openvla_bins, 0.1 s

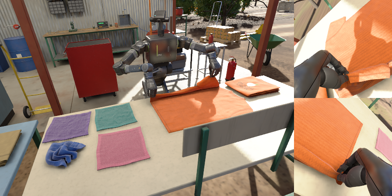R 52 -19 1394, 3 80 59, 29 56 -77, 0, tips 14 36 125, 21 51 126, 2 51 126, -12 46 122, -27 49 109. L 525 -180 1444, 2 80 59, -28 -56 78, 0, tips 14 -40 124, 21 -50 126, 4 -49 125, -12 -47 122, -27 -49 109. Base. Camera 1516, -6 -87 -48

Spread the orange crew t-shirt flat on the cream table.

127 126 131 128 128 128 0 128 128 128 128 128 128 128 128 128 128 128 128 128 128 128 127 126 131 128 128 128 0 128 128 128 128 128 128 128 128 128 128 128 128 128 128 128 131 128 128
